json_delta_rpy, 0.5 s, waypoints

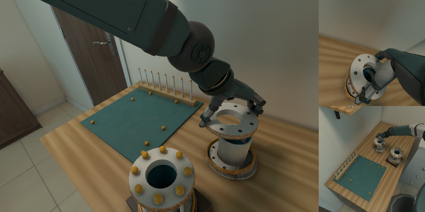R 710 -195 144, 3 8 -100, 91 -42 0, 96, tips 15 -23 117, 21 115 118, 4 114 121. Base. Camera 403 -362 425, 44 70 -57, 79 -61 -13

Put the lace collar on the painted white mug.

{"arm": {"position": {"x": 1.3, "y": -22.0, "z": -14.0}, "rotation": {"roll": -0.4, "pitch": 0.0, "yaw": -0.9}, "thumb": {"thumb_x": -0.4, "thumb_y": 8.7, "thumb_z": 3.3}, "index": {"index_x": -1.3, "index_y": -6.8, "index_z": 2.6}, "middle": {"middle_x": 0.8, "middle_y": -5.0, "middle_z": 1.4}}, "base": {"forward": 0.1, "left": 0.0, "turn_left": 0.0}}
